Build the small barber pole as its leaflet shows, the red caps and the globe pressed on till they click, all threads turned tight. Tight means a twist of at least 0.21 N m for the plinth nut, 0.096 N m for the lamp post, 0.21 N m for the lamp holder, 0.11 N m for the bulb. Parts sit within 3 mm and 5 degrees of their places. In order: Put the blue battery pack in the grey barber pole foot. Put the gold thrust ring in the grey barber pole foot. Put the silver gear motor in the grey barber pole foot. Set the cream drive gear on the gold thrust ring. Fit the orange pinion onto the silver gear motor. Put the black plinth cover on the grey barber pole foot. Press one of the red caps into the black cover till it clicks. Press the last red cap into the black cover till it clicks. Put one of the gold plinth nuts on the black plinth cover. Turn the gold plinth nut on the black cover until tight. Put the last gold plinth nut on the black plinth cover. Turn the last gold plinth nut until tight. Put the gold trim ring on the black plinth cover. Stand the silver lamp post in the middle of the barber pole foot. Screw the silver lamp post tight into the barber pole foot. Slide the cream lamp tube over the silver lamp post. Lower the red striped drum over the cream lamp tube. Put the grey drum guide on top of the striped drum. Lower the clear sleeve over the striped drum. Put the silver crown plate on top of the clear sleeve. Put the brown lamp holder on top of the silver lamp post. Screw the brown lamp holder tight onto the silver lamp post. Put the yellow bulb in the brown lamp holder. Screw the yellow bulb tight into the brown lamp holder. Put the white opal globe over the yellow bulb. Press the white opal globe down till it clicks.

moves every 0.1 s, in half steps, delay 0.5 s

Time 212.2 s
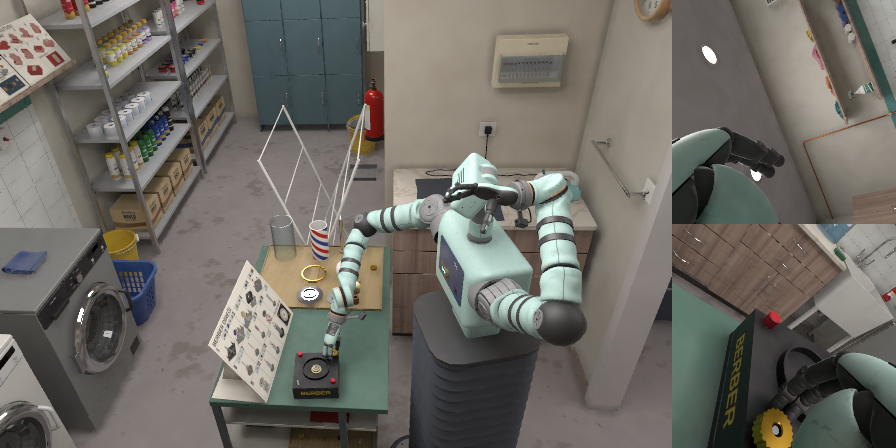C535 R475853559500600501447500415031t513517605i520561605m505561605e509776641 L556658478429521432568544442081t513510603i518411604m503410605e594691430

R502496500500506500500t500505499i500499500m500499500
R502498500500510500500t501512497i499497499m500496499
R502498500500536500500t501516496i499495499m500493498
R502498500500570500500t502515496e541566493
R502498500500592500500t503516496i499494499
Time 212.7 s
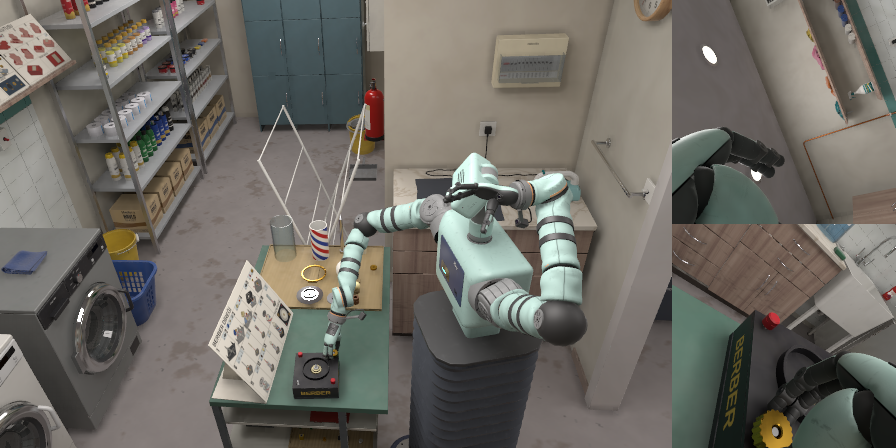C535 R475852559500600500447500415026t513520605i520558605m505558605e509776641 L556658478429521432568544442081t513510603i518411604m503410605e594691430

R502496498500598502500i499494498m499493497
R502496498500600502500
R500498498500600502500e550578418
R500498498502600502500
R500496500502600502500
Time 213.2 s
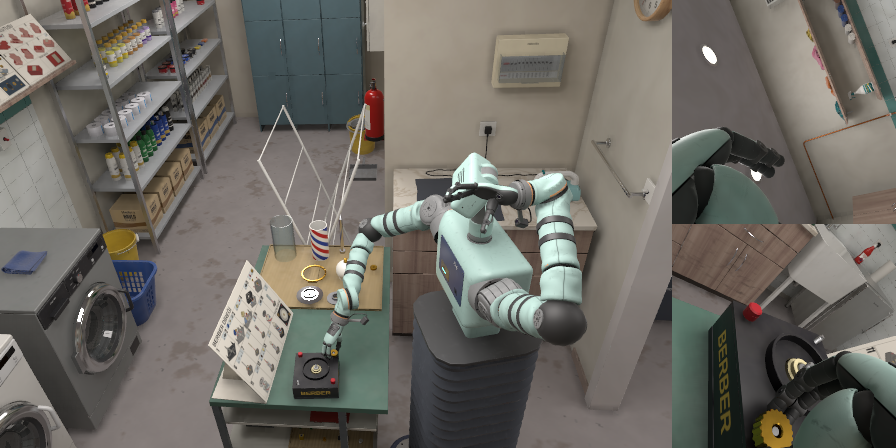C535 R475853559501600500424501435024t512521604i520557605m506557605e514785641 L556658479429521432568544442081t513510603i518411604m503410605e594691430

R500496500502598502500e553548376
R500496500502598502500
R502498500502574502500
R502498500504532501500
R502496500502508502500
